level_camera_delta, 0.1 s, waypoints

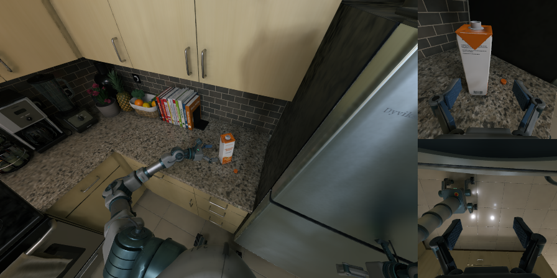R 467 618 -21, 0 100 0, 94 0 -34, 96. L 33 660 506, 91 30 27, 29 -1 -96, 96. Base. Head 20 47. Camera 809, 0 73 68, 100 0 0

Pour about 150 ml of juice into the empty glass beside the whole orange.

R500500500500500500500 L500500500 B500500500 E498500
